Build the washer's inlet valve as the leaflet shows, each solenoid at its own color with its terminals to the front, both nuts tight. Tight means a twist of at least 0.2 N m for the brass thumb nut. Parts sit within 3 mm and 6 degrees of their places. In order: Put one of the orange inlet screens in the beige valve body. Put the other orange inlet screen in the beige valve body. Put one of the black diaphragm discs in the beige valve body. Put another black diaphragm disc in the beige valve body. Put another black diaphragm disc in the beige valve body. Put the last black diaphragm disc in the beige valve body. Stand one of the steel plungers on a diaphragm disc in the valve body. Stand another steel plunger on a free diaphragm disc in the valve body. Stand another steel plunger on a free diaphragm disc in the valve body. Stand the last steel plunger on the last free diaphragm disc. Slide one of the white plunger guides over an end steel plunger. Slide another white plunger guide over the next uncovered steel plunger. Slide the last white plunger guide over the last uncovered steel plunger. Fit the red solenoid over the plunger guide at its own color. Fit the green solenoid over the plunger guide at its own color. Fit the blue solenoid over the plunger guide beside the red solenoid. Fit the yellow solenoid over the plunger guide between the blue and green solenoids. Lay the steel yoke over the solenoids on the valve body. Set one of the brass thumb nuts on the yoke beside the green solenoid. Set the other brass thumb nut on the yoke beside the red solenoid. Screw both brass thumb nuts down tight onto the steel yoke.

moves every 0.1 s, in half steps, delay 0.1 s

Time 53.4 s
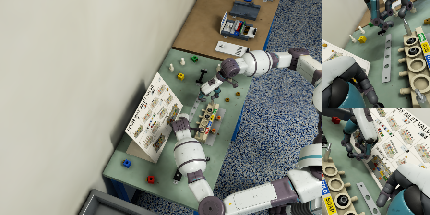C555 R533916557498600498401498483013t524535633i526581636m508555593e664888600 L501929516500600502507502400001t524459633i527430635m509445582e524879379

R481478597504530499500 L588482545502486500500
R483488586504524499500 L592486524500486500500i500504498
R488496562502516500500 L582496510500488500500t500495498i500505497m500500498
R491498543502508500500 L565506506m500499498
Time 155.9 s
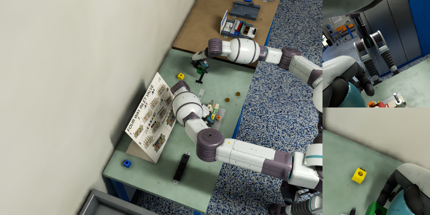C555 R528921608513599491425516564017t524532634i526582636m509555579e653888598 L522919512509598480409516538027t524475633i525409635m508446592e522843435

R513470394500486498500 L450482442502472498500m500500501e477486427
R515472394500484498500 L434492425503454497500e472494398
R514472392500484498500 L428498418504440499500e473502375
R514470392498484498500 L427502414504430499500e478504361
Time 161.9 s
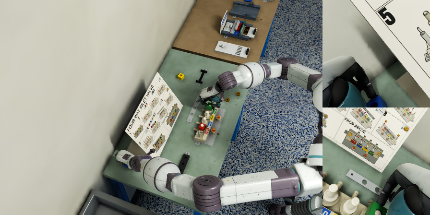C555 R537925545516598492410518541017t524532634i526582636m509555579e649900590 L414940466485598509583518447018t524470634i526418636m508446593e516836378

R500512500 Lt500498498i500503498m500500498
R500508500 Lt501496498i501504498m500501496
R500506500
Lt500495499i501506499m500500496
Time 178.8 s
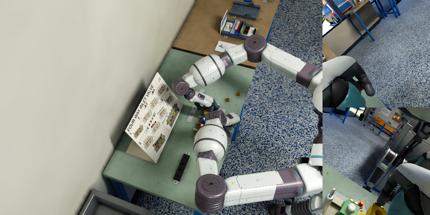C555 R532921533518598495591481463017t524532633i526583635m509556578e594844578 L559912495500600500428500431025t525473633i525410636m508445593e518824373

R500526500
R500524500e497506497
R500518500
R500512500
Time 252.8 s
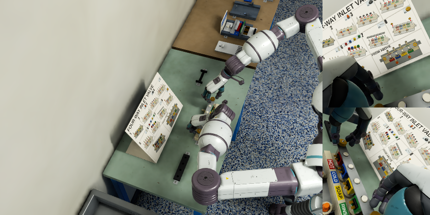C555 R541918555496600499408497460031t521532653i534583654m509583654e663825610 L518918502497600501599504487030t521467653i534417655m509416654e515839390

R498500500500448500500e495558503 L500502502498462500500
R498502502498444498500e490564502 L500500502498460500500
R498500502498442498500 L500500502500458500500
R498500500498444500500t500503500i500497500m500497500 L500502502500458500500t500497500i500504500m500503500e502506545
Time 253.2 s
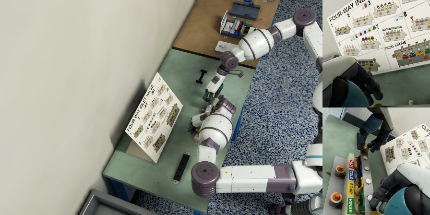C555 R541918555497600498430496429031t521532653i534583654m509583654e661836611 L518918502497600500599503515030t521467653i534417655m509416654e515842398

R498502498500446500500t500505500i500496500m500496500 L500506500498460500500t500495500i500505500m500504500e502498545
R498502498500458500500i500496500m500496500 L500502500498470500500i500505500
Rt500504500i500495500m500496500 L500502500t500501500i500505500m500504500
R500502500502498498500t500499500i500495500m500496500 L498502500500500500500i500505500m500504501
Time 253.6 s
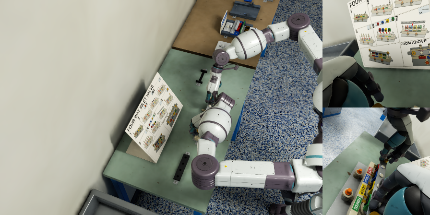C555 R541919555497600496457495410023t522536653i534579654m509579654e655839610 L518918502497600499592503539023t521464653i534422655m509420654e516843405

R500502500502504498500i500495500m500496500 Li500506500m500504501
Ri500495500m500496500 L500500498500504500500i500506500m500505500
R500500500500504500500i500495500m500495500 L500500500500504500500i500506500m500506500
R500500500i500495500m500501500 L500500500500504500500i500501499m500506499
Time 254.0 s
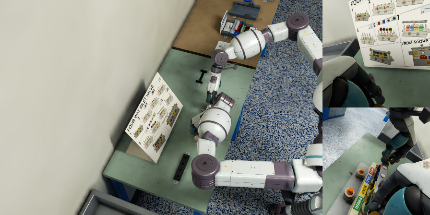C555 R541919555498600497456496410019t521534653i534573655m509575654e655838610 L518918502497600499593503537019t521466653i534428655m509426655e516843404

R500500502500504500500t500502500i500499500m500499500 L502500500500504500500t500493499i499504499m500503499
R500500502500504500500t501515497i499495498m500494498 L502500502500504500500t502479494i498510496m500507495
Rt502525492i498490495m499488495 L502500502500504500500t503467489i497517494m499513493
R500500500500510500500t502522493m499490495 L500500502500508500500t503467488i496518493m499515492
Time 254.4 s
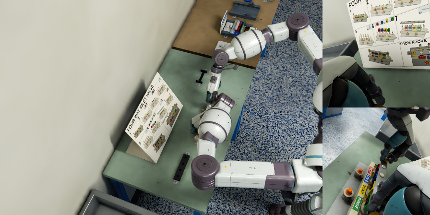C555 R541919555498600497453496412015t521537653i534571655m509573655e655838610 L518918502497600499594503534016t522464653i534429655m509427654e516842404

R500500500500520500500t502524492i497488495m499489494 L500498500500518500500t502475492i497515494m499512494
R502498500500536502500i497488496m499490495 L500498500500530500500e498480474
R502498500500552502500t503523492 L502498500500542500500t502471490i497516494m499513494
R500498500500558502500e534472505 L502498500500548500500t502468488i496517493m499515493
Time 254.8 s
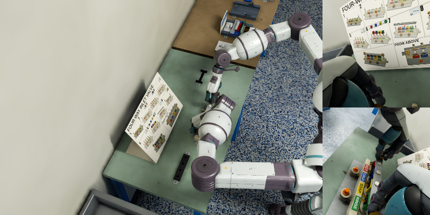C555 R541919555498600497437497422013t520538653i534571654m508573654e661836611 L518919502497600499598503519014t523464653i535430655m509428654e515839399

R500498500500556502500t504524492i497487495m500488495 L502498500500548500500t502466487i495518492
R500498500500554502500t505527490i497485494m500487494 L500498498500546500500t501468487m499516492e501482449
R502498500500554500500t505524492i497487495m500488495e519492502 L500498498502546500500
R502498500500554500500t505522493i497488495m499489495e521520503 L500498498502546500500
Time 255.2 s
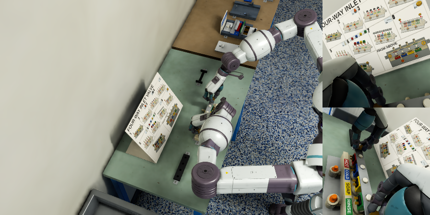C555 R541919555497600499412497453013t520539652i534571654m509573654e665832611 L518919502497600500599503486013t526462653i534431654m509428654e515836389

R502500500500558500500t506525492i497487495m499487494e517544502 L500498498502548500500
R502500500500562502500t507529490i497485494m499485493 L500498498500552500500
R500498502500564502500t508532488i496484493m499483492 L500498498500554500500t496468488e507486441
R500498502500566502500i496484493 L500498498502554500500
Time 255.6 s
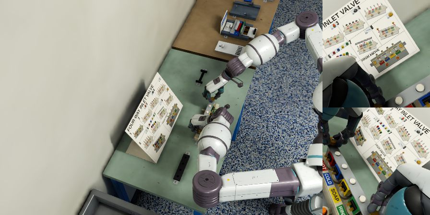C555 R541919555496600500400496492012t518539652i535570654m509574654e667839611 L518919502497600501588503453012t528462652i534430655m509429653e516834378

R500498502500566502500t510532488m499482491 L502498500502554500500t494469488m499512494
R501500504500566500500e455510494 L502498500502554500500e510482453
R501500504500566500500t514532488 L502498502502554500500
R501500506502566500500 L504498501500556498500
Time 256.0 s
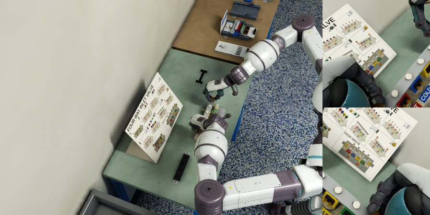C555 R540919555496600501407496537012t513539652i535568653m510575655e659842610 L518919502497600503564504423012t528461652i535427655m509431653e518831369

R503500505502558500500t518532488m497480490 L504498501500548500500t491469488i495522491m499509495
R503500505502546500500e450504489 L504498501500538500500e504474491
R504500507502530498500t520533488i496488495m498478490 L504498501500522500500
R507500511 L502498502500510500500t488471488i497525490
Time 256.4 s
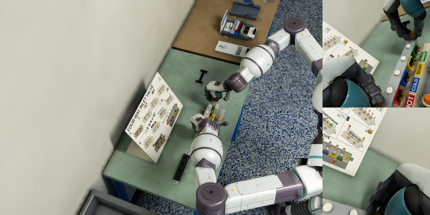C555 R540919554496600503425495566011t522540652i534565652m508577655e650843608 L518919502498600504539504408011t530460652i533426656m508432653e519827367

R509500510500506498500t507532487i497491496m499477488
Rt494526489i497489496m497479491 Lt487471488i496524490m501508496
Rt496523491i498490496m496481492 Lt487471488i493520492
R510502508t497511496i499495498m498491497 Lt497470488i492517493m500511494
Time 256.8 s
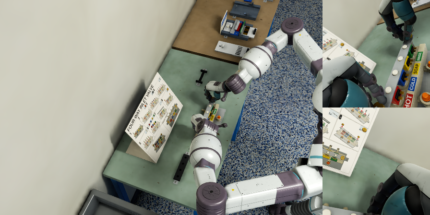C555 R539919554496600503427496569002t531547651i533563652m511576655e649843608 L518919502499600504538504408009t529460652i538429655m508432653e519827367

R508500508t501500500i500500499m501500500
R506498507t501499500i500501500m501500499
R505498505i500501500m501500499
R502500502t499500499i500501500m500500499 L503498503
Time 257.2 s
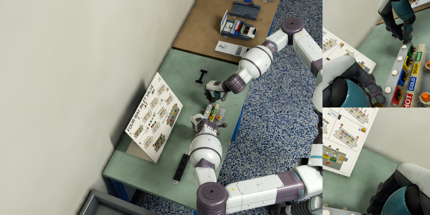C555 R540918555497600503428496569006t533545651i534565652m511577656e649843608 L518919502499600504537504407010t530459652i536427655m507432653e519827367

R502502502t499499499i500502499m500502499
R502498502t497493500i500508500m500506499
R504492501t492486502i501516501m499508500
R504484501t490481502i500520502m498509500
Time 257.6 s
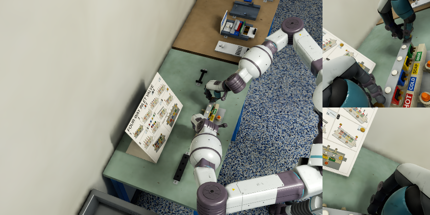C555 R540917555497600503428496569014t531541651i534570652m511581654e649843608 L518919502499600504537504407010t530459652i535427655m507432653e519827367

R505480503t492488502i500514502m498506500
R505480503t496496501 Lt495471488i495520492
R505482503
R502484502t499501500i500501500
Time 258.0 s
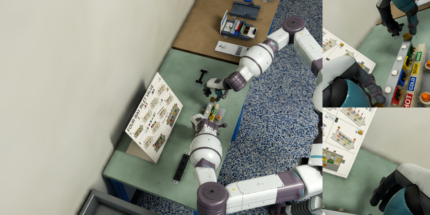C555 R541914556497600503428496569040t522527653i534587654m509588654e650841609 L518919502499600504537504407009t530459652i536427655m507432653e519827367

R500490502
hold
hold
hold
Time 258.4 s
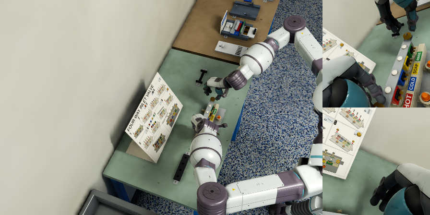C555 R541912556497600503428496569040t522528653i534588654m509588654e651841609 L518919502499600504537504407009t530459652i536427655m507432653e519827367

hold
R502498500
R502498502
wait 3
R500502498t500502500i500498500m500498500 Lt494471488
R499506496t500503500i500499500
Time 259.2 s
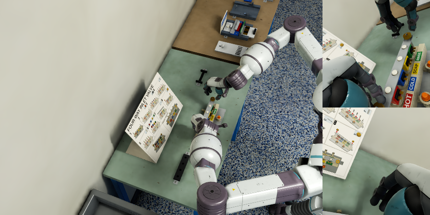C555 R541912556497600503428496569040t522528653i534588654m509588654e651841609 L518919502499600504537504407009t530459652i536427655m507432653e519827367

R499514496t500507499i499497500m500497499e491498498
R500520498t499500500i500501500m500499500
R500522500i500499500
R500524502
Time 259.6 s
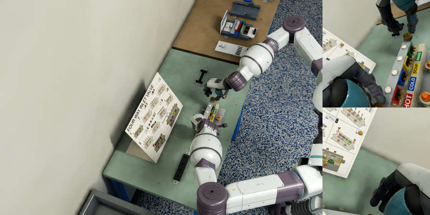C555 R541915555498600503428496569034t521532653i534587654m509586654e650842608 L518919502499600504537504407009t530459652i536427655m507432653e519827367

R500520502t500499500i500499500
R500516502t500501500m500498500
R500510500t500505500i500496500m500495500
Rm500495500
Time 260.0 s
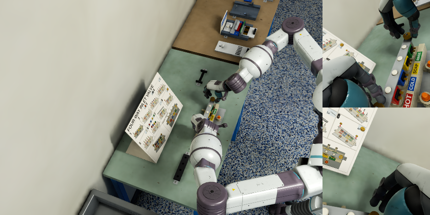C555 R541919555498600503428496569034t521530653i534586654m509585654e649843608 L518919502499600504537504407009t530459652i536427655m507432653e519827366

R500502500t500504500i500496500m500495500
Rt500504500i500496500m500495500 Lt493471488
Ri500496500m500495500
Rt500504500i500496500m500495500
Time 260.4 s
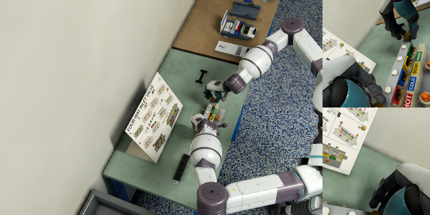C555 R541919555497600503428496569023t521536653i534580654m509578655e649843608 L518919502499600504537504407009t529459652i536427655m507432653e519827367

Rt500504500i500496500m500500499
Rt500499500i500496500m500501499
Ri500496500
Ri500495500
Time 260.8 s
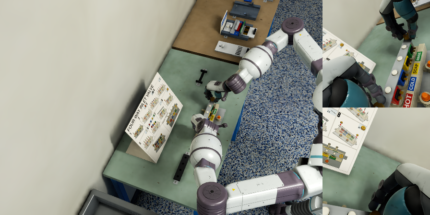C555 R541919555497600503428496569020t521537653i534575655m509579654e649843608 L518919502499600504537504407009t529459652i536427655m507432653e519827367

R502500502i500505500m500501500 Lt496479493i496515495m501508496
Rt500498500i500510500m500504500 L503496503t498492498i498505499m500503499
R505498503500498500500i499511499 L503494503498500500500t500501500i500499500m500499500
R503498503i500504500m500502500 L503494503
